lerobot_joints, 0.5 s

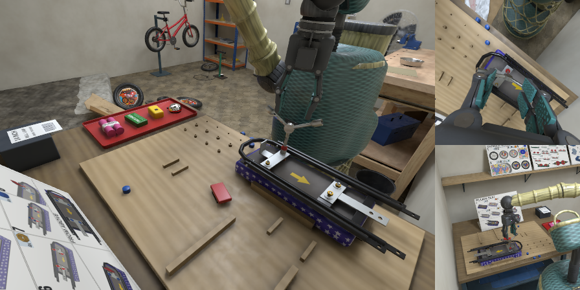R joints 143 10 72 100 -39 -79 52, 527 178 207, 1 0 -100, -42 91 0, 54. Torso joints 404. Camera 978 428 415, -55 -62 -56, -77 64 5
{"j1.pos": 143.2, "j2.pos": 10.2, "j3.pos": 72.4, "j4.pos": 100.2, "j5.pos": -39.1, "j6.pos": -79.4, "j7.pos": 51.6, "grip.pos": 49, "t1.pos": 403.9}

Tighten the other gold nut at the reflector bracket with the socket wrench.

{"j1.pos": 133.3, "j2.pos": 12.2, "j3.pos": 82.7, "j4.pos": 100.8, "j5.pos": -48.2, "j6.pos": -86.0, "j7.pos": 9.1, "grip.pos": 49, "t1.pos": 403.9}
